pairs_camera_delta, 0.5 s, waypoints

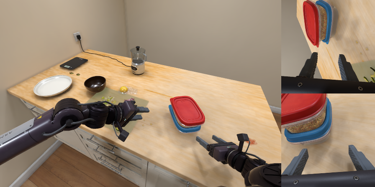R 314 215 584, -24 -17 96, 97 2 25, 82. L 9 87 532, 71 9 70, -56 67 49, 42. Camera 596, 0 -75 -66

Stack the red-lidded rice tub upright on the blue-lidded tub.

R: position x=-57 y=+17 z=+22 rotation rx=+6.2 ry=+8.4 rz=-4.8 grip=+28 | L: position x=-39 y=+8 z=-26 rotation rx=-0.1 ry=+0.1 rz=+0.1
